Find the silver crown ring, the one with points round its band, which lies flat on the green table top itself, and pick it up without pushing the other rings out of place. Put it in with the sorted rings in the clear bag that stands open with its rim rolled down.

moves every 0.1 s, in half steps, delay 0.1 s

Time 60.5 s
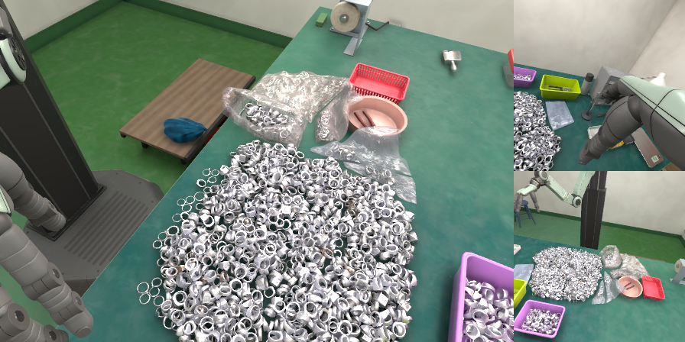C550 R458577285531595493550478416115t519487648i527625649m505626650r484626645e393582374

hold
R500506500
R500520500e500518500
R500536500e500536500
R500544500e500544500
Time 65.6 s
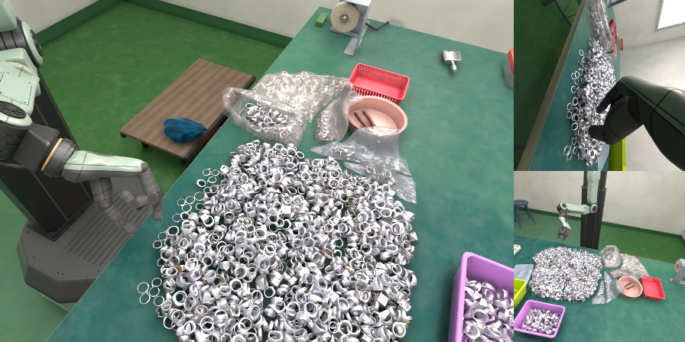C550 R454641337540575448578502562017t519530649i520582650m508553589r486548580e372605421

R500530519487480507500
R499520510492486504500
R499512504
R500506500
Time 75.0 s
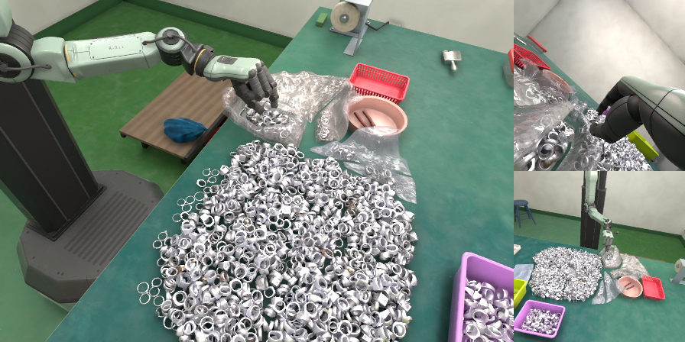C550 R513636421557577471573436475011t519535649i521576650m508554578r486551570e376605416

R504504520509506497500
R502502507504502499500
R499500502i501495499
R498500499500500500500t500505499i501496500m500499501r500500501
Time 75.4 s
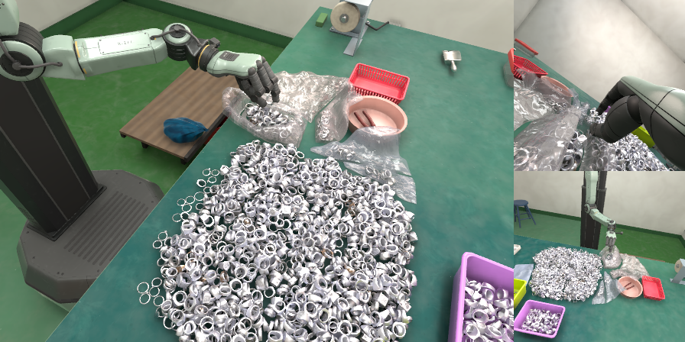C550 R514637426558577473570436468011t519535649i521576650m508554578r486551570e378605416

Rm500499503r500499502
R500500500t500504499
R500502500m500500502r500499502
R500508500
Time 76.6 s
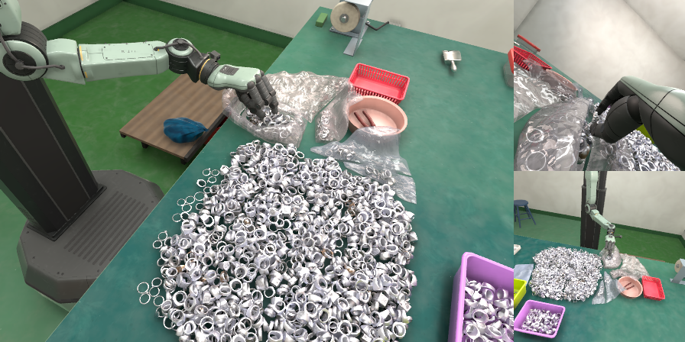C550 R514647425558577473569436468010t519535648i521576651m508553581r486549572e379605417

hold
hold
Rt500503499i500497499m500500501
Rt500501500i500499500m500500501
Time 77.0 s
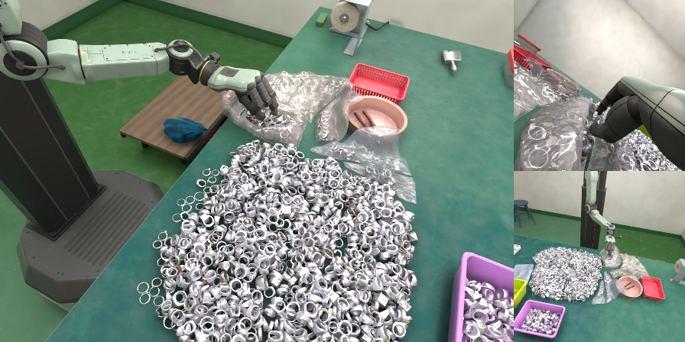C550 R514647426558577473569436468010t519535648i521576651m508553581r486549572e379605417

Rt500499500i500501500m500500499
Rm500500499
Rt500499500i500501500
Rt500499500i500501500
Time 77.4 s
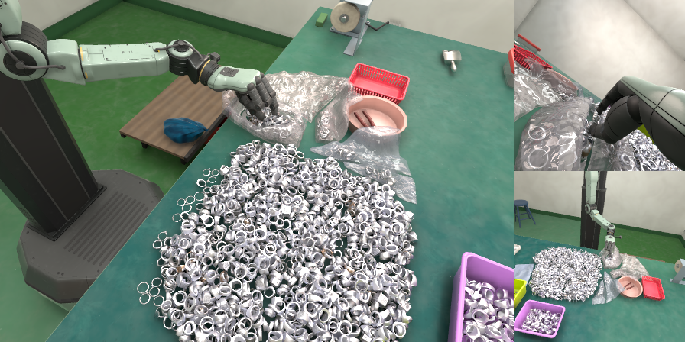C550 R514647426558577473570436468013t519533649i521578651m508553581r486549572e379605417

Rt500497500i499504500
Rm500500501r500500501
Rm500500503r500499504
Rt501501500i500500499r500499505
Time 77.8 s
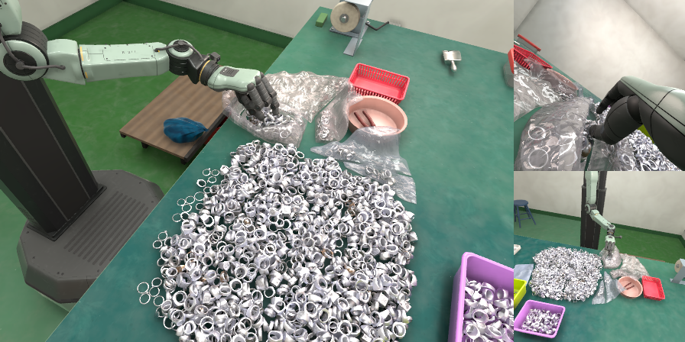C550 R514647426558577473570436468017t518531649i520581651m509553581r486549573e379605417

Rm500500503r500499505
Rm499500503r500500503
hold
Rm500500503
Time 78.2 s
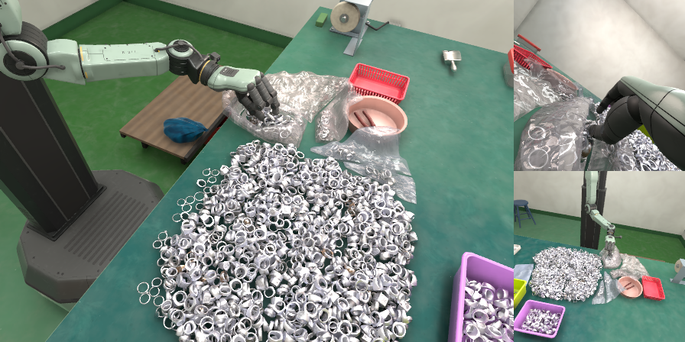C550 R514647426558577473570436468016t519532649i520581650m508552585r486548579e379605417

Rr500500501
R500498500t500497500i499503500m500500503
R500490500t500493500i499506500
R500480500t500490500i499509500
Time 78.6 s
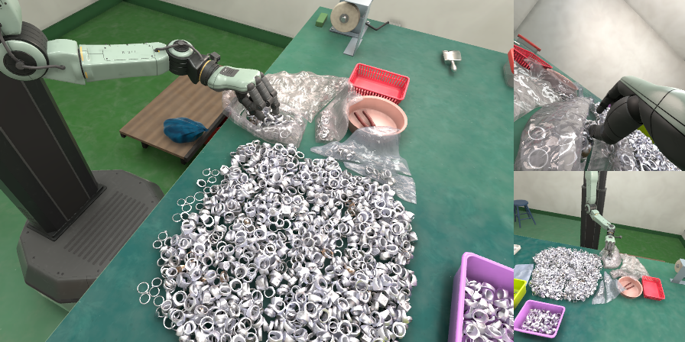C550 R514647426558577473570436468018t519530649i520583650m508552588r486548580e379605417

R500466500t500489500i499510500m500500501
R497452501t501490500i500510500
R489440503t500493500i500506500
R479436508
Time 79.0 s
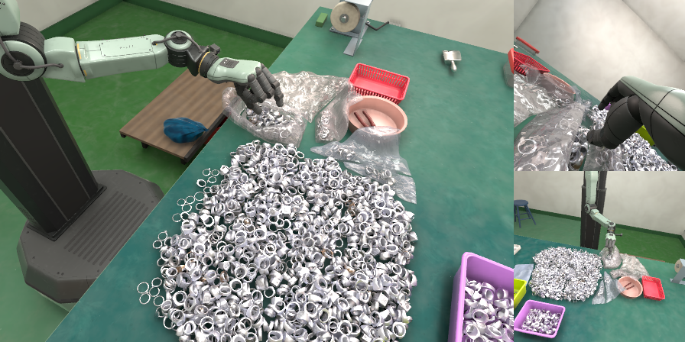C550 R514638426558577473570436468037t519517649i519595650m508552590r486548580e377605416

R468438515t500499500
R463442518
R464452516
R473464513
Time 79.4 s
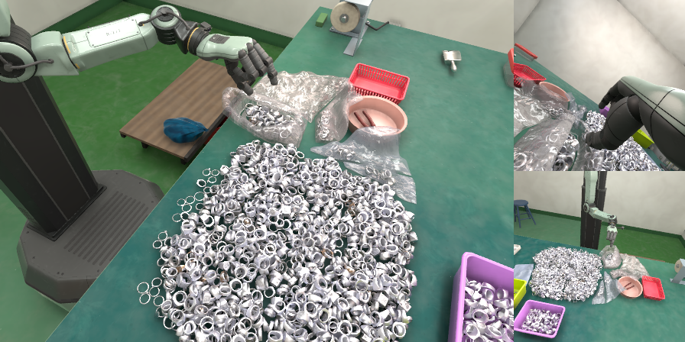C550 R506624429558577473570436468040t519515649i519597650m508552590r486548580e371605414

R483478507
R491486503
hold
hold
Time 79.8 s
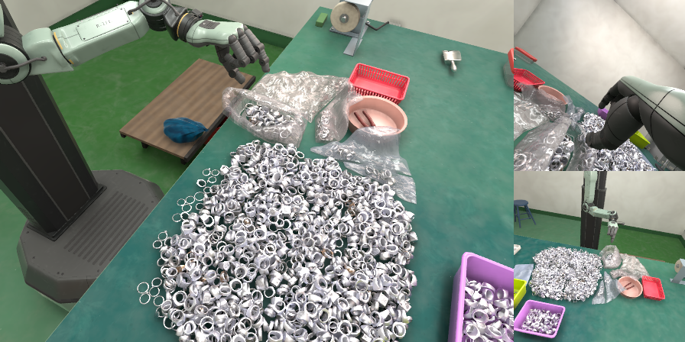C550 R503620431558577473569436468040t519515649i519597650m508552590r486548580e370605413

hold
hold
hold
hold
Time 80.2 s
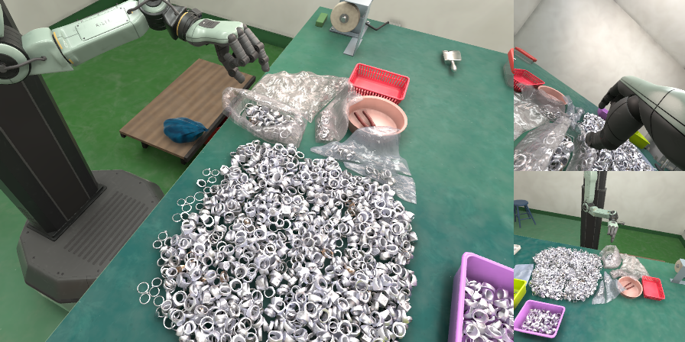C550 R503620431558577473570436468040t520515649i519597650m508552590r486548580e370605413

hold
hold
hold
hold
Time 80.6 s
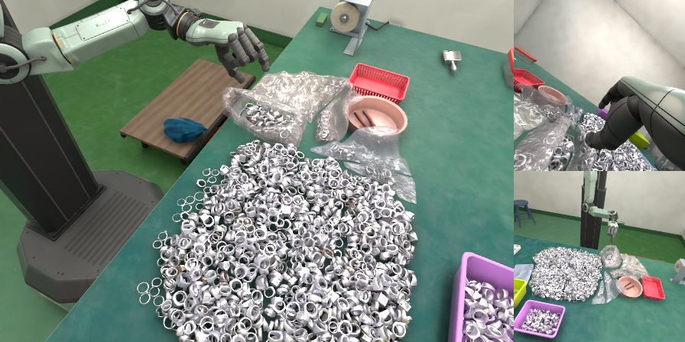C550 R503620431558577473570436468040t519515649i519597650m508552590r486548580e370605413

done
